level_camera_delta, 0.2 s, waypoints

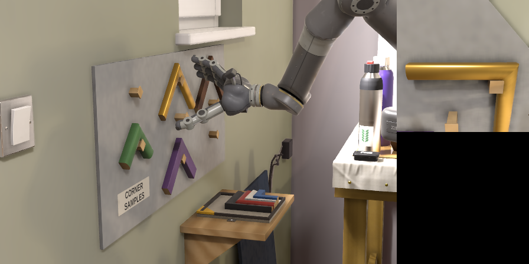R -28 220 1751, -95 1 32, 24 -66 71, 152, tips 0 -107 167, 30 104 169, 0 104 169, -30 105 169. Camera 1517, 0 18 98, 100 2 0

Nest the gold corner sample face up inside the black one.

R496500501500500500500t500500500m500501500r500500500
